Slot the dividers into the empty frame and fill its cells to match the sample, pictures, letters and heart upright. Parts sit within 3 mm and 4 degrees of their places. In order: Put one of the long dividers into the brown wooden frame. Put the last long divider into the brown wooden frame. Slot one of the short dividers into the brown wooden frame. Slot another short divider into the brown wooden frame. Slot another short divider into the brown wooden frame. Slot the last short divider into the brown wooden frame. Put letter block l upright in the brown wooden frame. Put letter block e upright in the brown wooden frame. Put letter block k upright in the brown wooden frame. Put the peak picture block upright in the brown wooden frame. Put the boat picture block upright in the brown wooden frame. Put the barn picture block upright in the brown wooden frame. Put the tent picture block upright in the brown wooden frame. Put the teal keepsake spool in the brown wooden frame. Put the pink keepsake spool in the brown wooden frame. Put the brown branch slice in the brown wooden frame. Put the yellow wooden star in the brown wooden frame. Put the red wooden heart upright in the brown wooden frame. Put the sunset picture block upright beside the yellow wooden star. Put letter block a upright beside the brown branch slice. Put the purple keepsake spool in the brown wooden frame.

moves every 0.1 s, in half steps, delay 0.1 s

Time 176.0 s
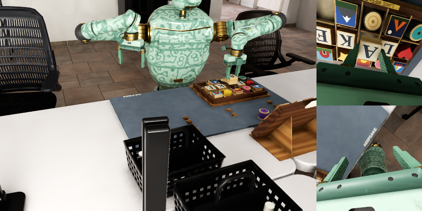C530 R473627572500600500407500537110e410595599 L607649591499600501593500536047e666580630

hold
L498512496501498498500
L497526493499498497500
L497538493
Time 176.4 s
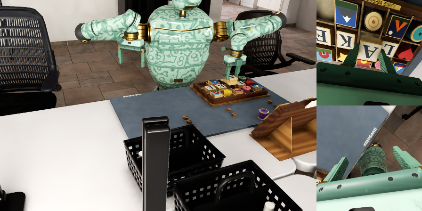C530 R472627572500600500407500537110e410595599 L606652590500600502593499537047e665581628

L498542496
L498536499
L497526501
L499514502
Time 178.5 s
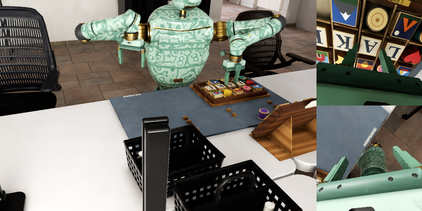C530 R472627572500600500407500537110e410595599 L607655588501600501593499538051e665583626

L532488419
L540488398
L544490384
L546494378
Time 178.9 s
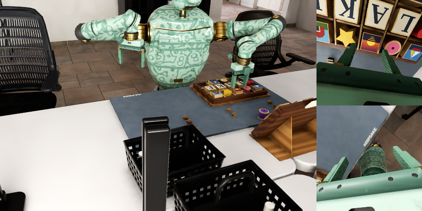C530 R473627572500600500407500537110e410595599 L614653569500600502593499537062e662583621

L546498378
L548504379497502501500
L547510381
L544512388
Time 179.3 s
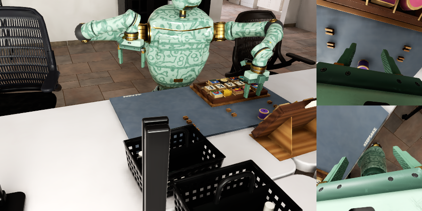C530 R473627572500600500407500537110e410595599 L625653541499600502593500536062e652587605

L537514403
L527510430
L516506456
L508502479
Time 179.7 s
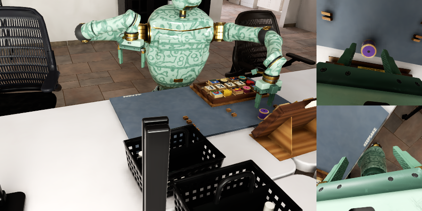C530 R473627572500600500407500537110e410595599 L630655526499600502593500536062e644592596

hold
hold
hold
L502508501
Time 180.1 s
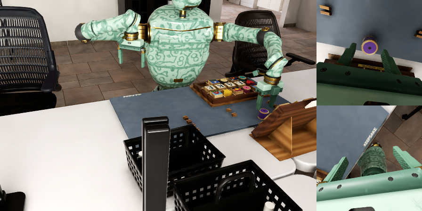C530 R473627572500600500407500537110e410595599 L631655524500600501593500536062e641593595

L503518499
L503526499
L502524501
L500516500
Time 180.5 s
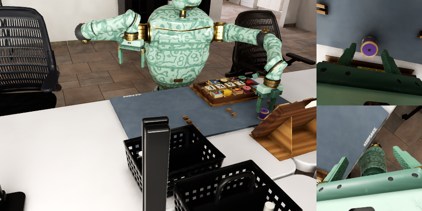C530 R473627572500600500407500537110e410595599 L631660524500600501593500536062e641595594

L500508500500500500460
L499504502500500500460
L501500503500500500460
L501500503500500500490
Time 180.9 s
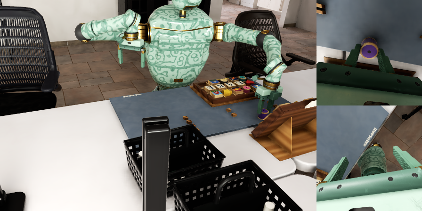C530 R472627572500600500407500537110e410595599 L631661524500600501593500537042e641596594

L501496503500500500490
L498478503500502500490
L493456507500504500500e503470507
L477436526500514500500e513452517
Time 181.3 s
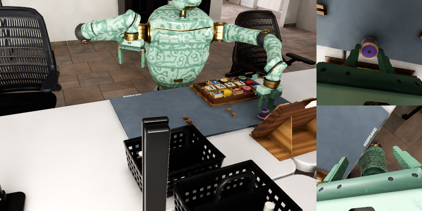C530 R473627572500600500407500537110e410595599 L631659524500600501593500536042e642596595

L460426546500524500500e524448529
L440442569500538500500
L424468587502552501500
L416484596502562501500
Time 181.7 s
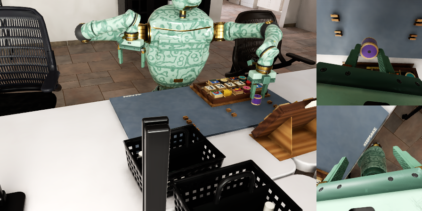C530 R472627572500600500407500537110e410595599 L621647535500600500599500515042e647586601

L413488601502568501500
L413490601502570501500
L413496601502572501500
L413500601502572501500
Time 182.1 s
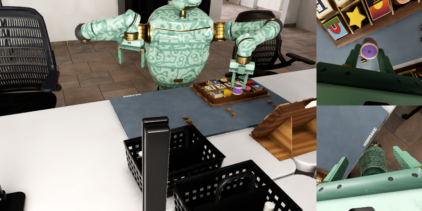C530 R472627572500600500407500537110e410595599 L603645556501600500594499466042e653583607

L413502601502572501500
L411506600502570501500
L412510598502568501500
L420512594502558501500
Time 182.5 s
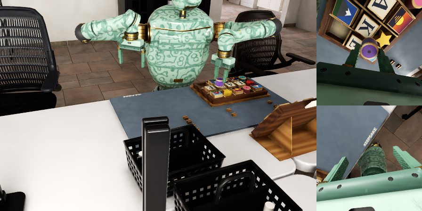C530 R473627572500600500407500537110e410595599 L585646576501600500565499424042e651583606

L430510581502546501500
L448508560502532501500
L467508538502520501500
L484506518502510501500
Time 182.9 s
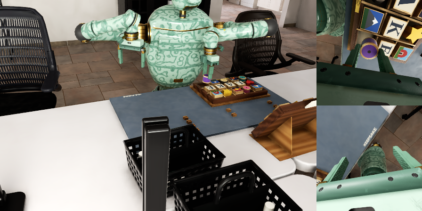C530 R472627572500600500407500537110e410595599 L572648592501600500539500408042e642582598

hold
L499498502
hold
L499500502
L500512500
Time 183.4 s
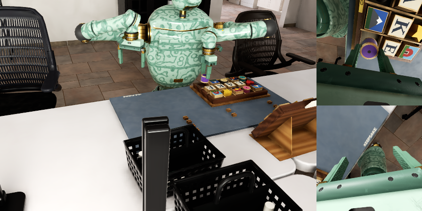C530 R473627572500600500407500537110e410595599 L571649592501600501537500407042e642582598

L498526499
L498536499
L497540501
L499536502
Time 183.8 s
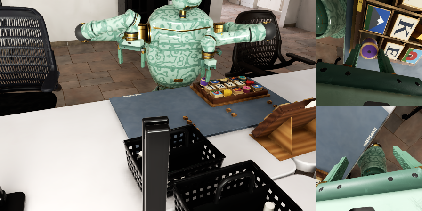C530 R472627572500600500407500537110e410595599 L571655592501600501537500407042e641586596

L501526503
L500514500
L500506500498500499510
L500502500498500499504
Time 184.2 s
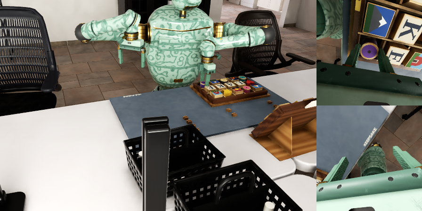C530 R473627572500600500407500537110e410595599 L571660592501600501537500407042e641590595

hold
hold
hold
hold
L501480503
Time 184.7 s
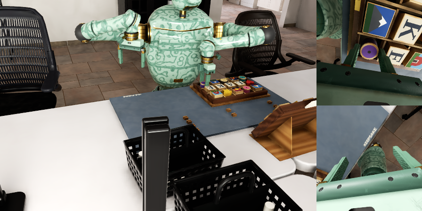C530 R472627572500600500407500537110e410595599 L571660592502600500537499407046e641590595

L503458502
L519428500
L539404498500500500540
L568392500500500500540
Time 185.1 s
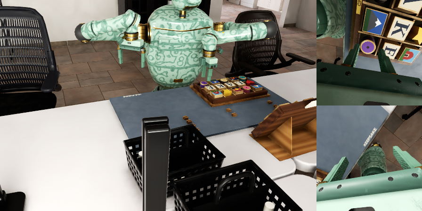C530 R472627572500600500407500537110e410595599 L574649592501600500537499407046e643584598

L592390504501500498540
L610410505499500497540
L620436509499500497540
L624466514501500498540
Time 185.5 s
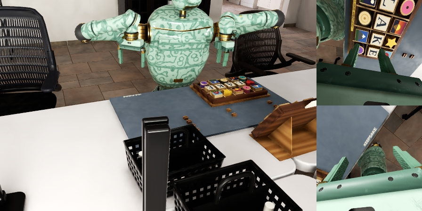C530 R472627572500600500407500537110e410595599 L593628593500600499537499407054e658575618

L621486517501500498540
L621498522
L622502524
L621508529
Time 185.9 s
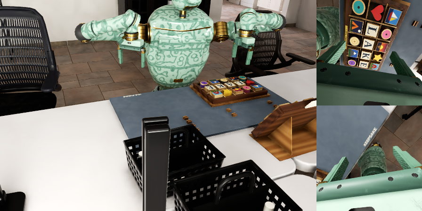C530 R473627572500600500407500537110e410595599 L619625596499600499537500407110e671584641

L617510531
L607512532502498497500
L592512530
L566508523
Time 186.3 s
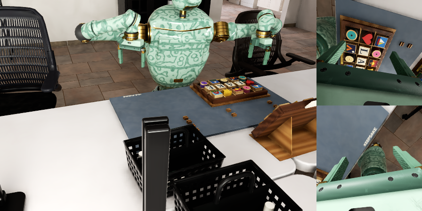C530 R473627572500600500407500537110e410595599 L642628603499600500537500407110e675597660

L541504514
L519502507
L508502503
hold
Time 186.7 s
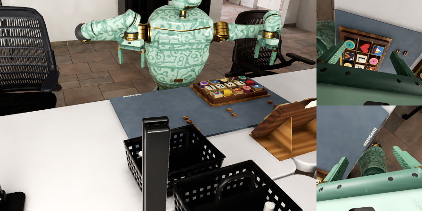C530 R473627572500600500407500537110e410595599 L650629605500600500537500407110e675602667

hold
hold
hold
hold
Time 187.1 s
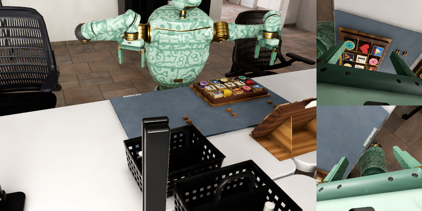C530 R473627572500600500407500537110e410595599 L650629605500600500537500407110e675602667

hold
hold
hold
hold
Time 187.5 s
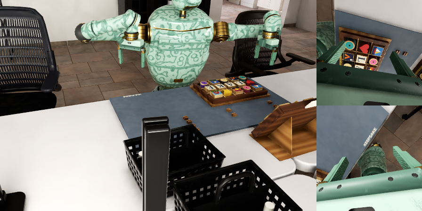C530 R473627572500600500407500537110e410595599 L650629605500600500537500407110e675602667

done
